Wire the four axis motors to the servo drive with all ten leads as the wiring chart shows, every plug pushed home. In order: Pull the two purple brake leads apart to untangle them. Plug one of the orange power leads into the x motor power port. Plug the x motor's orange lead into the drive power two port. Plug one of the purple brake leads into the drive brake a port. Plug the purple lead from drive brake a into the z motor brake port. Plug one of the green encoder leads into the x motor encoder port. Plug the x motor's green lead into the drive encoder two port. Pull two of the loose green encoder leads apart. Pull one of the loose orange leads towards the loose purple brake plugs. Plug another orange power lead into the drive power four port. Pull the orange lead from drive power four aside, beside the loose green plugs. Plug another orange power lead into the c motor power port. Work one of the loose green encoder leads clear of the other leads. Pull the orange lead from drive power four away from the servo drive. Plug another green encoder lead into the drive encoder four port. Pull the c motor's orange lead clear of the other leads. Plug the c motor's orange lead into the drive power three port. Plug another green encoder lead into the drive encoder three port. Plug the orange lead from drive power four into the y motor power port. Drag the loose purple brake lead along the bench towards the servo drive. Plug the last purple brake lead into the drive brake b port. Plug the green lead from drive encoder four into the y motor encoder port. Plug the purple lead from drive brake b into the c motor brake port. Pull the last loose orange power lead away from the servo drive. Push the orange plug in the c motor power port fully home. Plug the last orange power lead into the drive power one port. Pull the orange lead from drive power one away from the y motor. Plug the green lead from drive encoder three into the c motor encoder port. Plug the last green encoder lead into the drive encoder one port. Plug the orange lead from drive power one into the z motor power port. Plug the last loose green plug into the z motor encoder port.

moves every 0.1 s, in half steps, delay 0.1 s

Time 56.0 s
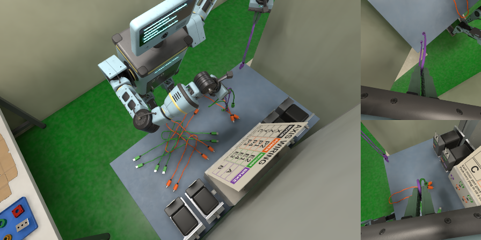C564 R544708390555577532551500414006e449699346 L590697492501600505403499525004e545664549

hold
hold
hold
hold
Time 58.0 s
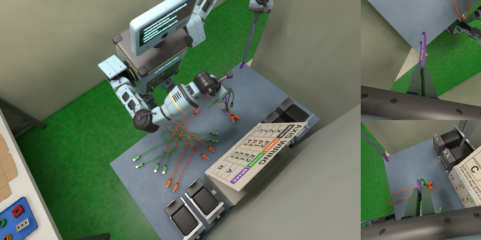C564 R544708390555577532551500414006e449699346 L590697492501600505403499525004e545664549

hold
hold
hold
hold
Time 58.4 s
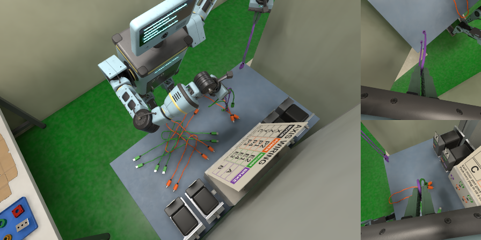C564 R544708390555577532551500414006e449699346 L590697492501600505403499525004e545664549

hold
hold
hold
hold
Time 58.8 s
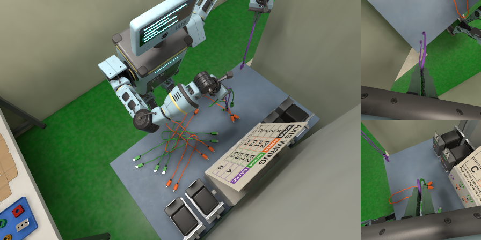C564 R544708390555577532551499414006e449699346 L590697492501600505403499525004e545664549

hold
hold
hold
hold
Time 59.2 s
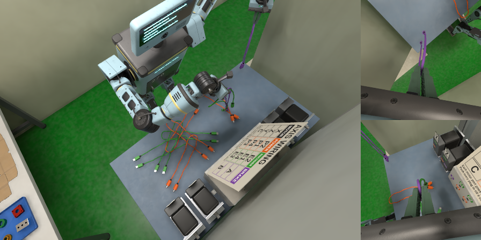C564 R544708390555577532551499414006e449699346 L590697492501600505403499525004e545664549

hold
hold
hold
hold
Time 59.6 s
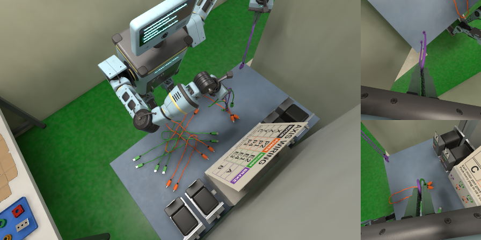C564 R544708390555577532551499414006e449699346 L590697492501600505403499525004e545664549

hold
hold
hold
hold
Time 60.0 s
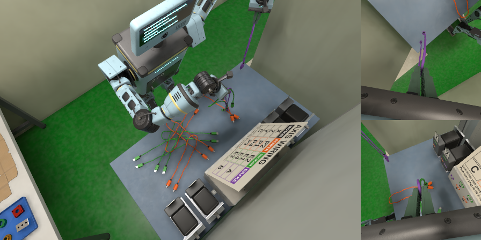C564 R544708390555577532551499414006e449699346 L590697492501600505403499525004e545664549

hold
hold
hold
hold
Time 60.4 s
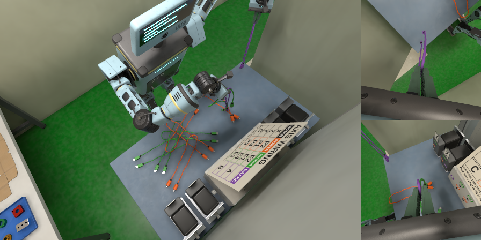C564 R544708390555577532551499414006e449699346 L590697492501600505403499525004e545664549

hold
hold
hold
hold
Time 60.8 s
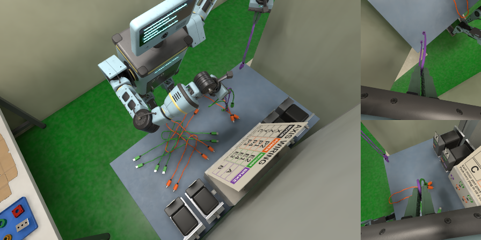C564 R544708390555577532551499414006e449699346 L590697492501600505403499525004e545664549

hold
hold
R500488500 L509498490496496501500e496486491
R498476501500502500500 L518498476489490503500e497474481
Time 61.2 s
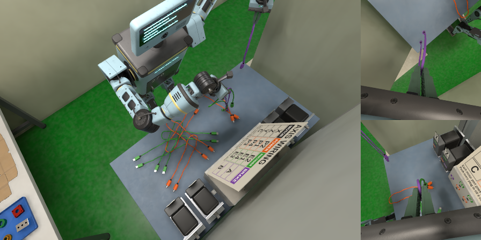C564 R544708390555577532551499414006e449699346 L590697492501600505403499525004e545664549

R496456501500504500500 L533496457481484503500e511482474
R493442502500506500500 L545492441474478504500e526496471
R493434504500506500500 L554492433468476503500
R493430502500508500500 L558492430467474502500
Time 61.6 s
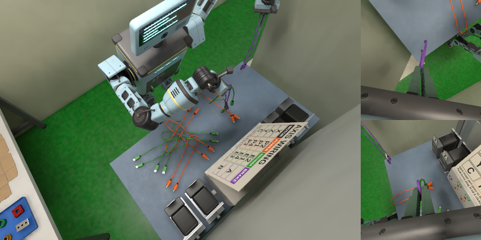C564 R543697390556577530548499412006e449691348 L599695482498599489401499512004e550661541

R488432499502510500500e493454511 L558494430469474501500
R478438497500510500500 L559496428473476500500
R466450488500512500500 L558502430478480499500
R454462478500516500500 L558506430482482498500
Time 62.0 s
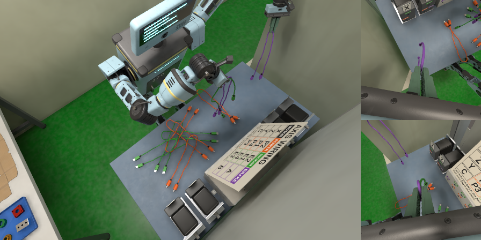C564 R539684390558577526542499409006e447683350 L611695466501595468400498494004e556662533

R445470474500518502500 L558508430484482496500
R439472473500518502500 L558508432486482497500
R439472473500518502500 L557514438488482497500
R439474471500518502500e450478486 L551522445491484496500
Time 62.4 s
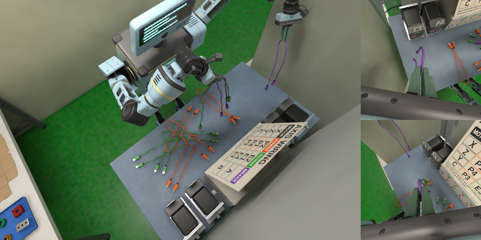C564 R527677384560577518530499405006e437679345 L624697452507591459402498480004e563662521

R439476471500518502500 L537542460497486497500
R437476472500520502500 L522560477502490499500e512506478
R439474473500520502500 L510572494506492501500
R439474473500518502500 L496578507510494502500
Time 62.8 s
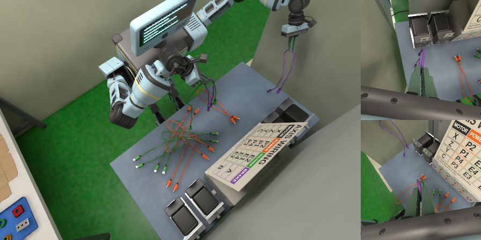C564 R515672378562578511518499402006e428677343 L631706444512590458404499472004e565663516

R441476473500518502500 L482578522514494503500
R446476476500518502500 L471572532514496503500
R459482482501512502500 L464570537513498505500e493502527
R474488489502508500500 L461570540515498506500e492500523
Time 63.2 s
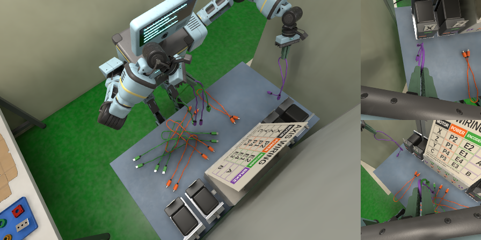C564 R502666372561579501503499400006e417674341 L627724449511594468405500468004e565665521

R487494493500504500500 L461570540515496506500e492502523
L461570540513496505500e492502523
L461564542511496505500e490500522
L458562545511496505500
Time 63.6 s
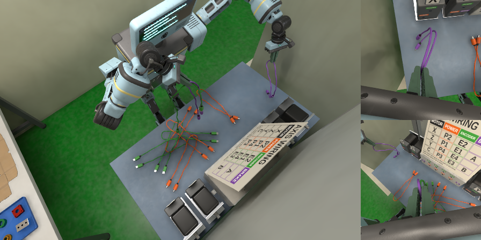C564 R499665371561579500501499400006e415673341 L618740458508597478406499465004e563665526

L456564545511496505500
R500498502500502500500 L456562543509496504500
R500500500 L456562545509494504500e491494512
L456562545509494504500
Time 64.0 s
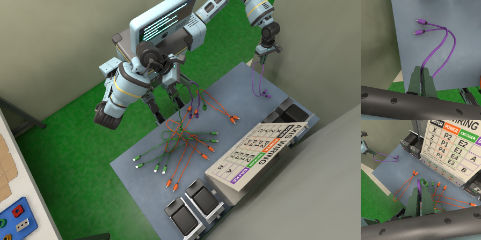C564 R499665371561579500501500400006e416673341 L610752466505599485407499462004e562666529

L456562543511496505500
L456562543511496505500
L456562543509496504500
L456562543509498504500e502498490
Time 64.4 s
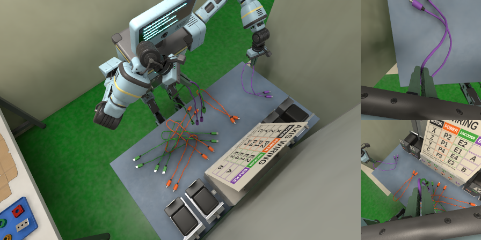C564 R499665370561579500501499400006e415673341 L600765476502600493409499459004e561666530

L456564543509498504500
L457564541509500504500
L457566539509500504500
L459566539509500504500
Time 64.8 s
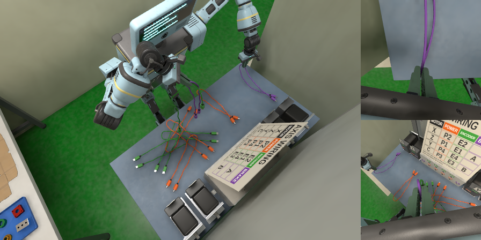C564 R499665371561579500501499400006e416673341 L590779485499600499409499458004e563666528

L459564539509500504500e523518473
L462558536507500504500
L473542526506500501500
L481530518504500501500
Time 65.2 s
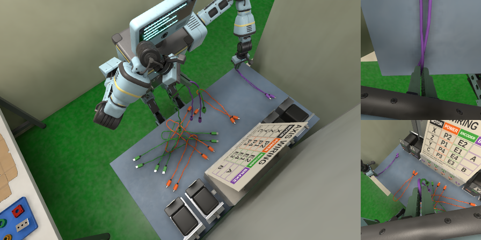C564 R499665371561579500501499400006e416673341 L582793494496600506409499458004e567670524

L492514508
hold
L500500500
hold
